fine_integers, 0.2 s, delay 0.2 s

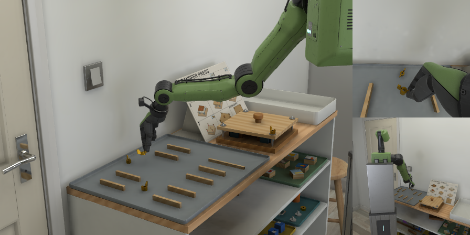R 587 -353 74, 10 31 -94, 33 -91 -26, 0, tips 15 39 124, 16 54 126, 6 44 66, -10 41 60. Base. Camera 631 1408 766, -8 -95 -31, -100 9 -2
58733,-35342,7427,-28004,-4486,-2183,0,1469,3930,12444,1615,5408,12626,638,4383,6639,-977,4090,5950,0,0,0

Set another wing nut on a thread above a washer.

58569,-34970,7845,-28004,-4602,-2430,26,1577,4631,12240,1720,4622,12381,636,4383,6627,-976,4041,5986,0,-1,-1
